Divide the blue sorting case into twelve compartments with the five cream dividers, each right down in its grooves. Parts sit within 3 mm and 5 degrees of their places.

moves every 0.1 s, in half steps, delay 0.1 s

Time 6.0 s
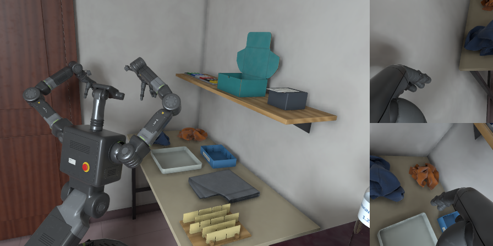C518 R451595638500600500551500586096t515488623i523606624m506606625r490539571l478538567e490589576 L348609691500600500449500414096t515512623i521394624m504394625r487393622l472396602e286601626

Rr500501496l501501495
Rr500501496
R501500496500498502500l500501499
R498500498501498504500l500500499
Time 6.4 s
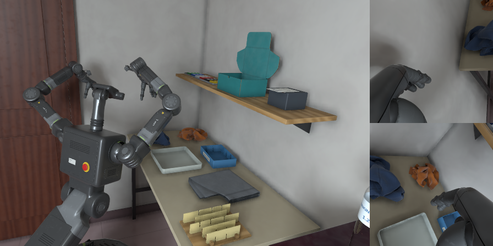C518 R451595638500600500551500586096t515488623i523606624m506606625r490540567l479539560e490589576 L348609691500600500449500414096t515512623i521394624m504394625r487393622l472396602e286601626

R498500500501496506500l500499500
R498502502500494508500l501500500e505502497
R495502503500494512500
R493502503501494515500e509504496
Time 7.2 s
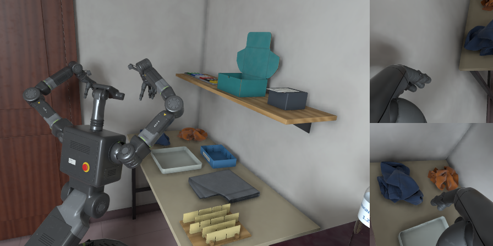C518 R447596641481598499541509591096t515488623i523606624m506606625r490540566l479539560e493592575 L348609691500600500449500414096t515512623i521394624m504394625r487393622l472396602e286601626

R485498503502488529500e518512491
R481496502502486531500e518512491
R477494502502486533500e518512491
R472490499503484535500e518512491
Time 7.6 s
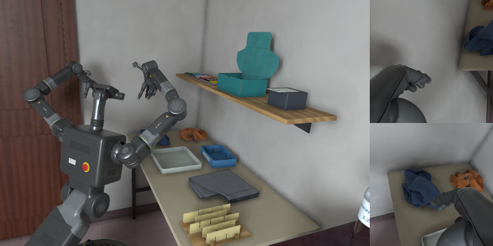C518 R442596642461592498529515594096t515488623i523606624m506606625r490540566l479539560e497594573 L348609691500600500449500414096t515512623i521394624m504394625r487393622l472396602e286601626

R469486494503484537500e516512489
R467484491501484537500e514510489
R463480489501484537500e514510489
R460476484500484539500e514510491
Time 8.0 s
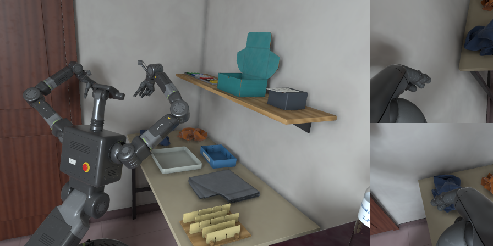C518 R434593641438578493513520597096t515488623i523606624m506606625r490540566l479539560e501596570 L348609691500600500449500414096t515512623i521394624m504394625r487393622l472396602e286601626

R459474482500484541500e512508490
R457470481498484540500e508504491
R457466479498484542500e508502489
R460462478496486542500e508504489
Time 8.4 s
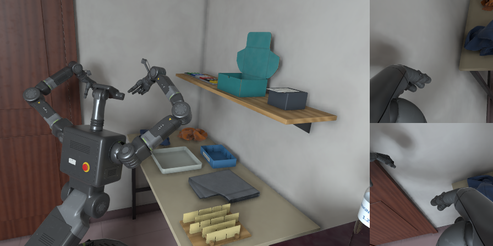C518 R424586638420557484496522598096t515488623i523606624m506606625r490540566l479539560e503598568 L348609691500600500449500414096t515512623i521394624m504394625r487393622l472396602e286601626

R463458479495488544500e508504491
R467456481493492546500e506502491
R474454487491494547500e506502489
R481452492488498549500e506502491
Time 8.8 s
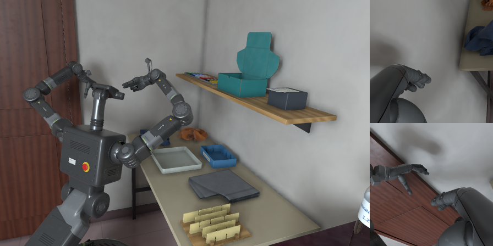C518 R416577634407528475481522596096t515488623i523606624m506606625r490540566l479539560e505598566 L348609691500600500449500414096t515512623i521394624m504394625r487393622l472396602e286601625

R490450500486502550500e506502489
R499450506484506550500e504500489
R509452514480510551500e506502489
R520456522473512552500e507500487
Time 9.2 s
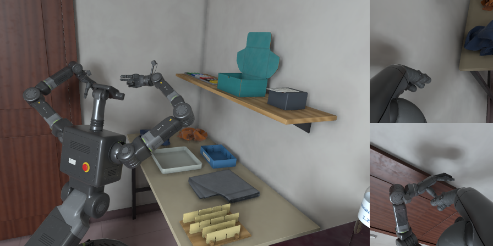C518 R414565635403490477475524594096t515488623i523606624m506606625r490540566l479539560e506598564 L348609691500600500449500414096t515512623i521394624m504394625r487393622l472396602e286601626

R529464528470512551500e507500487
R539470530463514552500e507502485
R545478531453512552500e509504484
R549486528446506555500e510504482
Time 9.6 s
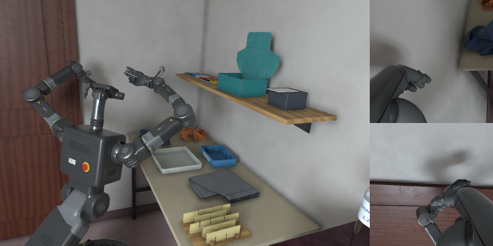C518 R421556643414450494472537589096t515488623i523606624m506606625r490540566l479539560e507598561 L348609691500600500449500414096t515512623i521394624m504394625r487393622l472396602e286601625

R553492521441500560500e511504478
R554498515434492565500e511506474
R556498507429482570500e512506472
R555496499426474577500e514508470
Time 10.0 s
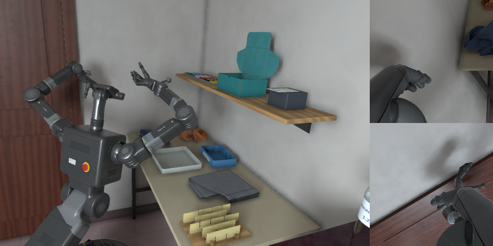C518 R433554649443421523449556565096t515488623i523606624m506606625r490540566l479539560e510599556 L348609691500600500449500414096t515512623i521394624m504394625r487393622l472396602e286601626

R557494491426468583500e514510468
R559494489425464589500e514512468
R564494496422464595500e512512470
R573498512420472596500e509508473
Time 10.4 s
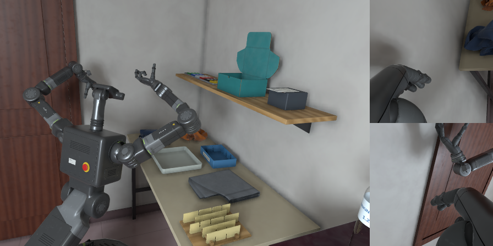C518 R448554650485422561408533520096t515488623i523606624m506606625r490540566l479539560e513602549 L348609691500600500449500414096t515512623i521394624m504394625r487393622l472396602e286601626

R583516535415486591500e506506481
R582530549419504572500e502500492
R574542549428516545500e497496504
R564548539436520526500e494492509
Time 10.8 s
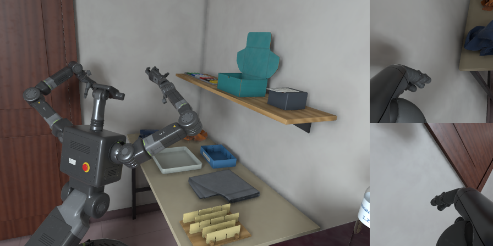C518 R465560660516471594402482511096t515488623i523606624m506606625r490540566l479539560e514603545 L348608691500600500449500414096t515512623i521394624m504394625r487393622l472396602e286601626

R562550528440522517500
R556552515443520511500
R549554501443520509500e491490513
R545554489441518509500e491490515
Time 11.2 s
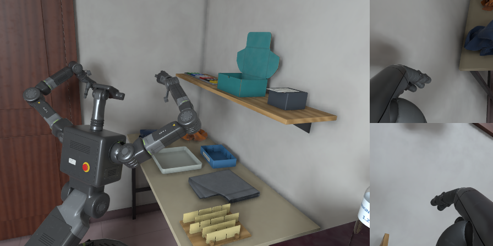C518 R478574665531517593408480534096t515488623i523606624m506606625r490540566l479539560e513601548 L348609691500600500449500414096t515512623i521394624m504394625r487393622l472396602e286601626

R541554478441516509500e493494515
R536554464441514511500e493494515
R532554451443512511500e494494511
R530552441443512511500e496496509
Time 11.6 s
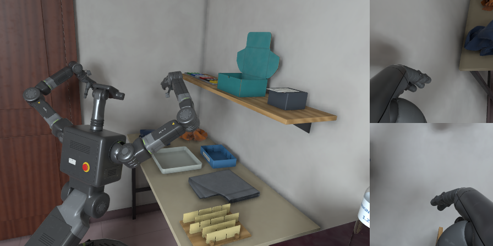C518 R487587659538556574414492550096t515488623i523606624m506606625r490540566l479539560e511600551 L348609691500600500449500414096t515512623i521394624m504394625r487393622l472396602e286601626

R533554427441510509500e501502506
R542560412439510510500e508514500
R562574394439510510500e521530486
R588598373441512511500e538556463
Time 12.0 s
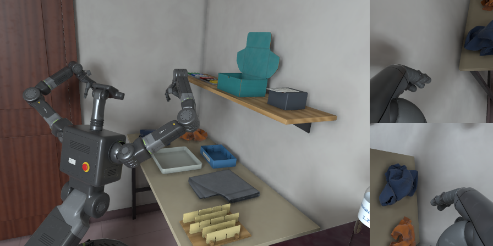C518 R495601642537584540418509557096t515488623i523606624m506606625r490540566l479539560e512601551 L348609691500600500449500414096t515512623i521394624m504394625r487393622l472396602e286601625

R602612363449514508500e547576440
R600618367458516506500e543584425
R584612374467516502500e534584419
R569608375471516500500e523580413
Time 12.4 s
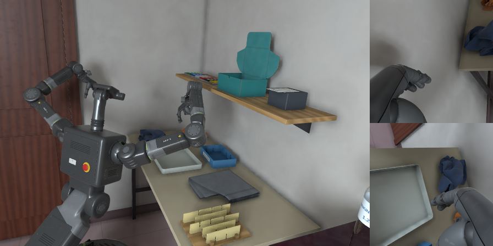C518 R515625614534594506423524559096t515488623i523606624m506606625r490540566l479539560e520615540 L349608691500600500449500414096t515512623i521394624m504394625r487393622l472396602e286601626

R557600377473516501500e512572411
R548592379475516501500e501566411
R542580380479514504500e493558411
R538568381484512509500
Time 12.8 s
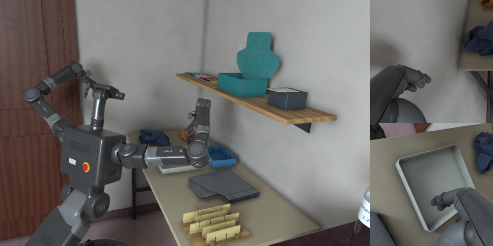C518 R526646587532593485430535562096t515488623i523606624m506606625r490540566l479539560e523631521 L348609691500600500449500414096t515512623i521394624m504394625r487393622l472396602e286601626

R537556385491510513500
R538544389499510516500
R540532392508510520500
R541518394517510520500e455518420
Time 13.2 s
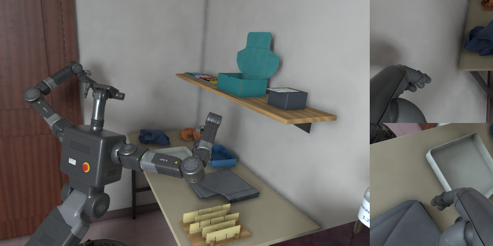C518 R534658562521595479431530566096t515488623i523606624m506606625r490540566l479539560e518641501 L348608690500600500449500414096t515512623i521394624m504394625r487393622l472396602e286601626

R545506395526510515500e450506423 Le498494500
R547494395533510509500e448496431
R548486389536512503500e446490434
R544472390538514495500e445484440
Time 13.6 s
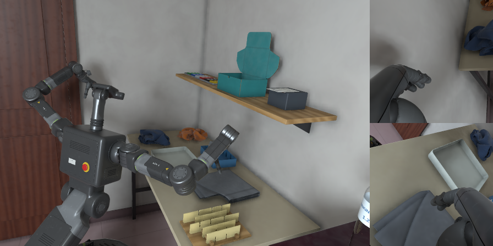C518 R544659540510599498435508575096t515488623i523606624m506606625r490540566l479539560e507643484 L348609690500600500449500414096t515512623i521394624m504394625r487393622l472396602e286601626

R539462387535516489500e443478446
R533456384532516482500e440472452
R526450387529516477500e443466458
R517446391523516474500e442464462
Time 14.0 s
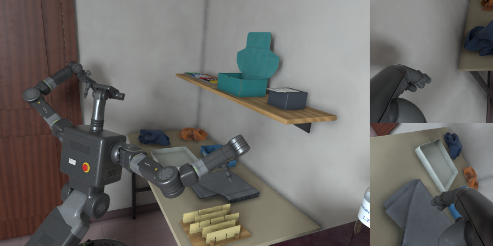C518 R552651516521595522444493582096t515488623i523606624m506606625r490540566l479539560e495639472 L348608690500600500449500414096t515512623i521394624m504394625r487393622l472396602e286601626

R510448396518516473500e445462469
R504452399513516476500e443458477
R493464409505514483500e452458482
R486484424499512494500e462460488
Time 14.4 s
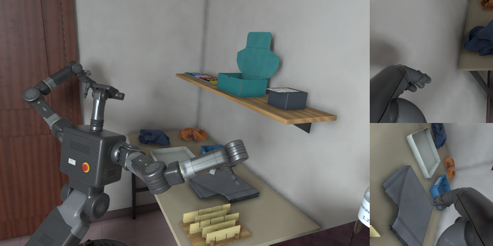C518 R555640494540586530452491587096t515488623i523606624m506606625r490540566l479539560e483631466 L348608690500600500449500414096t515512623i521394624m504394625r487393622l472396602e286601626

R482512446493508507500e474468495
R481532470491504516500e487476502
R483538484489502522500e495484503
R484538491491500523500e502490502
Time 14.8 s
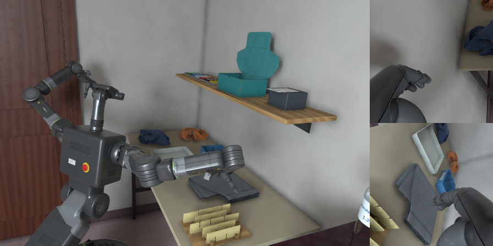C518 R551644483536590525457493590096t515488623i523606624m506606625r490540566l479539560e477624464 L348608690500600500449500414096t515512623i521394624m504394625r487393622l472396602e286601626

R483534495492500521500e502494502
R482532497494500519500e502496502
R484528499495500517500e502496502
R486524499495500515500
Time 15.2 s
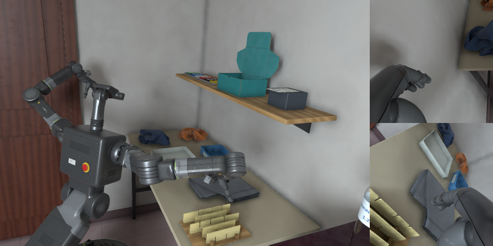C518 R547652481523595520458491590096t515488623i523606624m506606625r490540566l479539560e478622465 L348608690500600500449500414096t515512623i521394624m504394625r487393622l472396602e286601626

R488520500495500513500
R490514500496502511500
R492510500496500507500
R494506501497500505500
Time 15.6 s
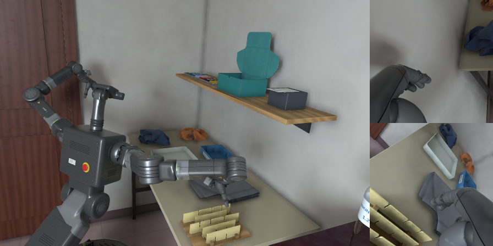C518 R544656480514598517460490591096t515488623i523606624m506606625r490540566l479539560e478622465 L348608690500600500449500414096t515512623i521394624m504394625r487393622l472396602e286601626

R498504502
R500502502500500502500
hold
hold
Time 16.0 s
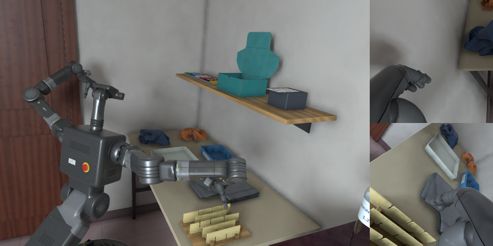C518 R543657480512598516460490591096t515488623i523606624m506606625r490540566l479539560e478622465 L348608690500600500449500414096t515512623i521394624m504394625r487393622l472396602e286601626

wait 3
R501496504
R501494506
R499496504
hold
hold
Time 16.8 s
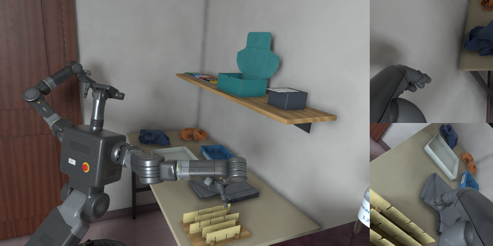C518 R544657480512598516460490591096t515488623i523606624m506606625r490540566l479539560e478622465 L348608690500600500449500414096t515512623i521394624m504394625r487393622l472396602e286601626

R500502502t500502501i500495501m500498500
R499506504t500507501i500489501m500492500
R501510504t500511501i500486501m500488500e498498500
R500510502t500512501i501488500m500488500
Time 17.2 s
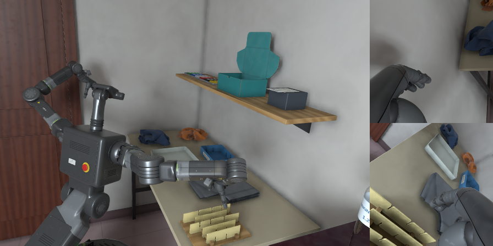C518 R543658480512598516460490591095t515491624i523599625m506603625r490540566l479539560e478623465 L348608690500600500449500414096t515512623i521394624m504394625r487393622l472396602e286601625

R500512502t500512500i501489500m500488500
R499514504t500512500i500489500m500488500
R501514504t500512500i500489500m500488500
R501514504t500512500i500488500m500488500
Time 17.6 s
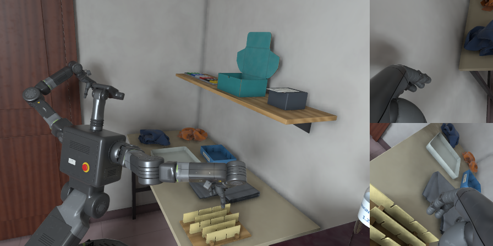C518 R543661480512598516460490591063t515506624i524583626m506587625r490540566l479539560e478623464 L348608690500600500449500414096t515512623i521394624m504394625r487393622l472396602e286601625

R499516504t500510500i500488500m500488500
R500518502t500510500i500487500m500488500
R500518502t500510500i500489500m500488500
R500520502t500510500m500489500
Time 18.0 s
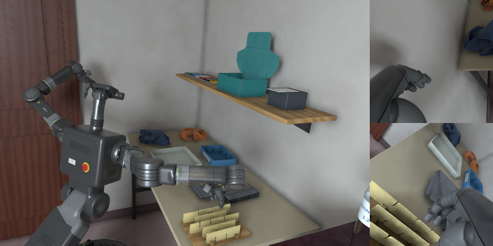C518 R543664481512598516460490591034t515520625i524568626m506571625r490540566l479539560e477625464 L348608690500600500449500414096t515512623i521394624m504394625r487393622l472396602e286601625

R499520504t500510500m500495500
R499520504t500505500m500497500
R500520502i500499500
R500518502t500505498i499497499m500496499r500500499l500500499
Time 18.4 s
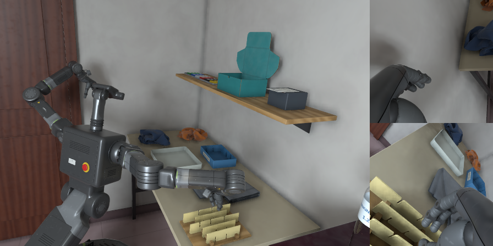C518 R543669481512598516460490591015t515531625i524561626m506562626r490540566l479539560e477627463 L348608690500600500449500414096t515512623i521394624m504394625r487393622l472396602e286601625

R502516502t500502500i500500499m500499500r499500500l499500500
R502516502i500501500
R500514502e500500500
R499514504l501500500
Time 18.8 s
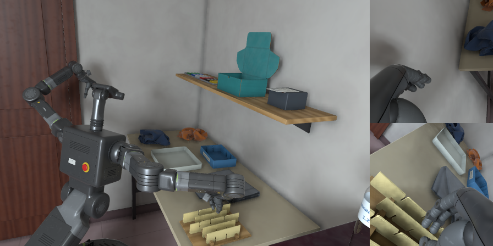C518 R544673481512598516460490591011t515533624i524560625m506560625r490540566l478539559e477629463 L348608690500600500449500414096t515512623i521394624m504394625r487393622l472396602e286601625

R500512502r501500500l501500500
R500510502
R500508502
R500508502
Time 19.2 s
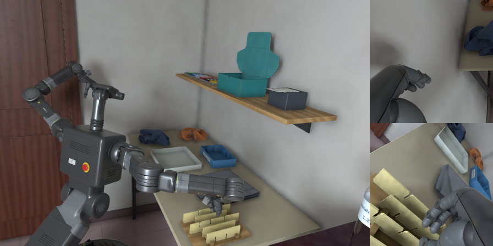C518 R543676481512598516460490591012t515533625i524561625m506560626r490540566l479539560e477629463 L348608690500600500449500414096t515512623i521394624m504394625r487393622l472396602e286601626

R500508502
R499506504
hold
hold
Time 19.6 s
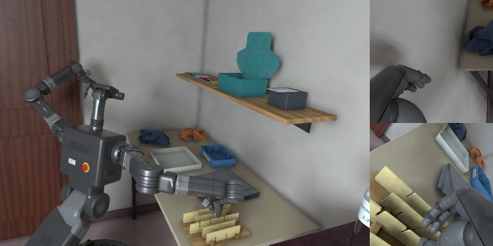C518 R543678481512598516460490591012t515533625i524561625m506560626r490540566l479539560e477630462 L348608690500600500449500414096t515512623i521394624m504394625r487393622l472396602e286601626

hold
R500512500
R502526500
R502532500
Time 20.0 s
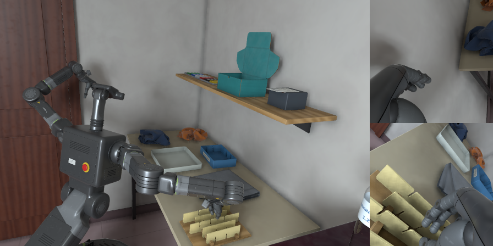C518 R543680481512598516460490591012t515533625i524561625m506560626r490540566l479539560e477631462 L348608690500600500449500414096t515512623i521394624m504394625r487393622l472396602e286601626

R502530502t500504500i500497500m500497500
R500518502t500506500i500495500m500495500
R500508502t500506500i500495500m500494500
Rt500506500i500494500m500494500
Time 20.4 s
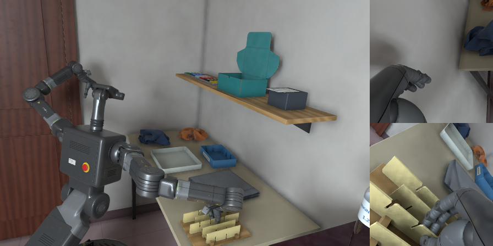C518 R544686481512598516460490591004t515537625i524557626m506556626r490540566l479539560e477634462 L348608690500600500449500414096t515512623i521394624m504394625r487393622l472396602e286601626

Rt500505500i500494500m500495500
Rt500504499i500499500m500498499
Rt500509496i499498498m500497497r500500498l500500499
R500498502t501511496i499497498m500496497r500500497l500500497
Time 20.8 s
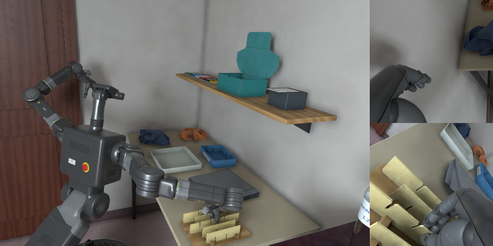C518 R544686480512598516460490591000t515539625i524554626m506554626r490540566l479539560e477634462 L348608690500600500449500414096t515512623i521394624m504394625r487393622l472396602e286601626

R499488504l501500497
R499472504t501509497r500500497
R500454502r500500497l501501498e499478504
R500440502e499472506
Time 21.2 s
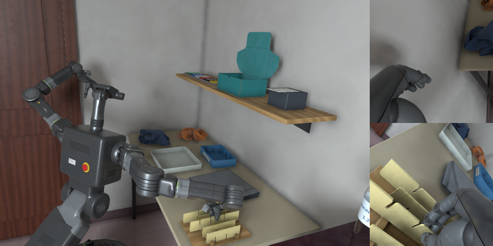C518 R544683481512598516460490591000t515540625i524555626m507554626r491540562l479539556e477633462 L348608690500600500449500414096t515512623i521394624m504394625r487393622l472396602e286601626

R499436504r500500497l500500498e499474504
R500444502l500500498e499478504
R500466502r499500497l500500498
R500488502
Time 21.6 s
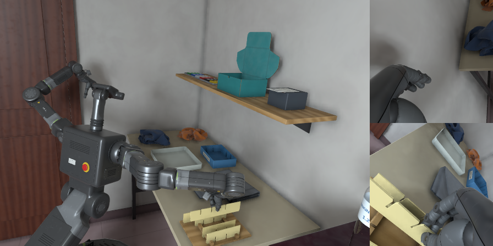C518 R544671481512598516460490591000t515541625i524555626m507554626r491540559l479540554e477627463 L348608690500600500449500414096t515512623i521394624m504394625r487393622l472396602e286601625

Rr500501498l500501498
hold
hold
Rr499501499l500501499
Re500510498
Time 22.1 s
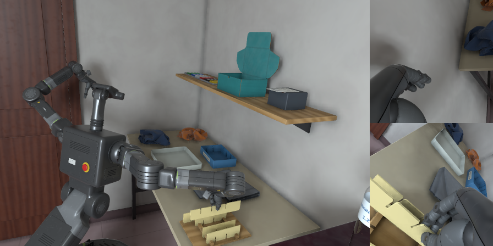C518 R544670481512598516460490591000t515541625i524555626m507554626r491541557l479541552e477627463 L348608690500600500449500414096t515512623i521394624m504394625r487393622l472396602e286601625

Re501526496
Rr500502500e501536494
Re503540495
Re505540497
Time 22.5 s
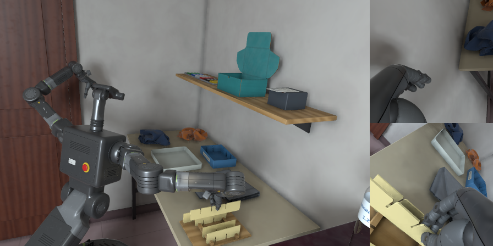C518 R544670481512598516460490591000t515541625i524555626m507554626r490542556l478542551e477631462 L348608690500600500449500414096t515512623i521394624m504394625r487393622l472396602e286601626

R502498519500502500500
R506496550500506500500e496518497
R510494582498514500500
R514494607498520498500
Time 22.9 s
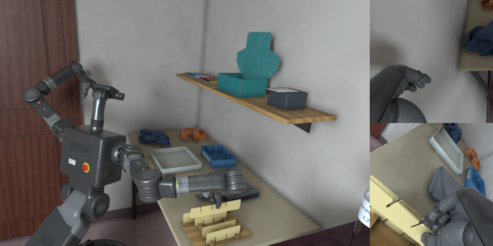C518 R544670485512598516462489592000t515541625i524555626m507554626r490543556l478542551e477638462 L348608690500600500449500414096t515512623i521394624m504394625r487393622l472396602e286601626

R516494624500526498500e498512498
R518496628502530498500
R517496630500532498500
R516498627500534498500
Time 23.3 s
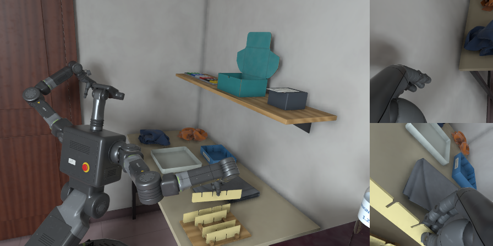C518 R548670509516598513479490597000t515541625i524555626m507554626r490543556l478542551e477639462 L348608690500600500449500414096t515512623i521394624m504394625r487393622l472396602e286601625

R517498630500538498500
R519498632500540498500
R517498630500540498500
R517500632500542498500
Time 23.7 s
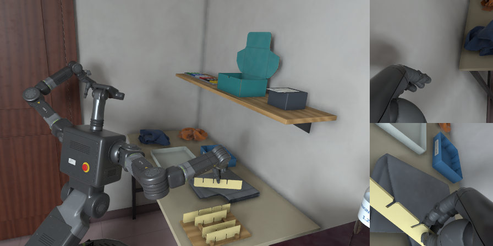C518 R552669536519598507505492600000t515541625i524555626m507554626r490543556l478542551e483635465 L348608690500600500449500414096t515512623i521394624m504394625r487393622l472396602e286601625

R517500630500544498500
R519500632500544498500
R519498630500544498500
R519500632500544498500
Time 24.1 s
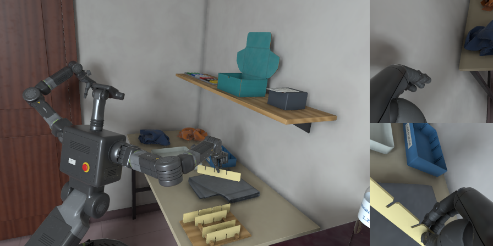C518 R555669563521598500535492593000t515541625i524555626m507554626r490543556l478542551e496627475 L348608690500600500449500414096t515512623i521394624m504394625r487393622l472396602e286601625

R520500628501544496500
R521500620500542498500
R520500618500540498500e578616662
R519500622498542498500e555594676
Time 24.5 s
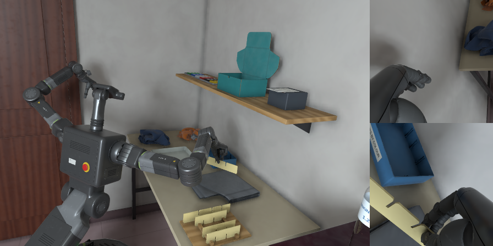C518 R559669589521598494562492578000t515541625i524555626m507554626r490543556l478542551e517643499 L348608690500600500449500414096t515512623i521394624m504394625r487393622l472396602e286601625

R518496628498540498500e533560684
R515498629498538500500e513534684
R515498629496536497500e494510674
R516498627498534498500
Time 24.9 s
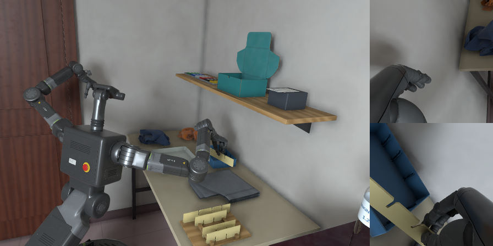C518 R564669616518598488581492558000t515541625i524555626m507554626r490543556l478542551e525657537 L349608691500600500449500414096t515512623i521394624m504394625r487393622l472396602e286601625

R516500625498530498500
R517504620498526500500
R515508601498520498500
R510516571498514498500
